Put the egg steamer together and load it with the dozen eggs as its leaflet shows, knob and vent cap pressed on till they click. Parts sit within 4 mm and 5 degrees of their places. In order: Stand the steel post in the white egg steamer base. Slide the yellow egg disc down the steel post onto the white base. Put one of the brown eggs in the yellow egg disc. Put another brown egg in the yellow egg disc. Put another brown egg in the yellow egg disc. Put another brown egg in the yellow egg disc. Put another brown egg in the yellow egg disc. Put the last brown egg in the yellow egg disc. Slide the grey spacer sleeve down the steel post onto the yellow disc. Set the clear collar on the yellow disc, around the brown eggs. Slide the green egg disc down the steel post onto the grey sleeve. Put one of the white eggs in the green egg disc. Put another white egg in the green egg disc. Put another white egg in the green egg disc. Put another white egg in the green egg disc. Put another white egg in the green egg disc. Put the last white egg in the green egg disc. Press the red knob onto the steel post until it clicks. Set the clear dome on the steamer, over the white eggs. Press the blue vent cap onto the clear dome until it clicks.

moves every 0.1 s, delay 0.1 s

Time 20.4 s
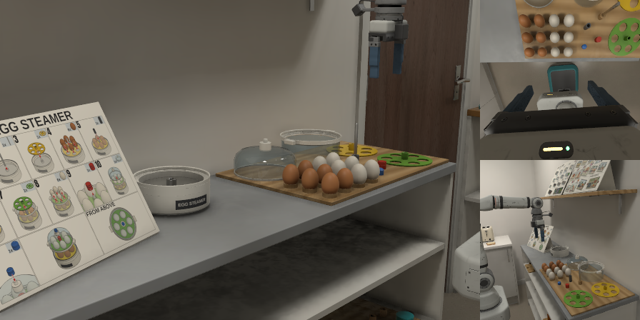C514 R587540656500600500561500579110e662482602

hold
B499500504
B497500514
B494500529
B490500547
R500500499 B487500564
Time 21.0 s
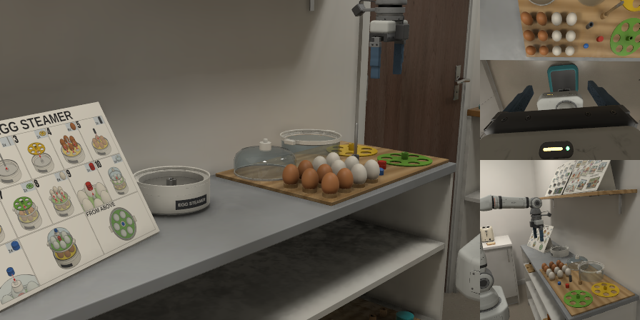C514 R586540653500600500559500581110e663482601

R500500498 B485500580
B484500592
R499500499 B484499604
B482499611
B483499615
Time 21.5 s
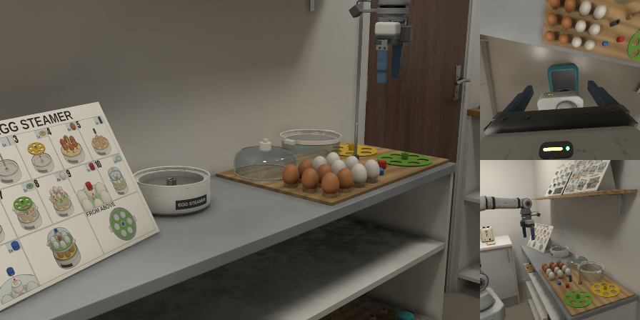C514 R583540629500600500542500591110e669482595

R500500499500499500500 B483500613
B484499609
B486499599
B489501587
B490498571
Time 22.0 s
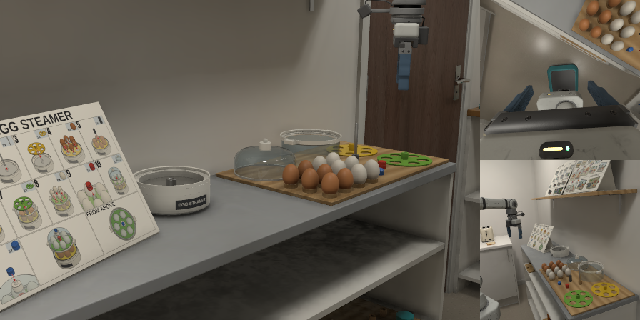C514 R584540600500600500516500599110e675482589

R502499503 B493498552
R501499502
R496502499500501500500
R500500503
hold
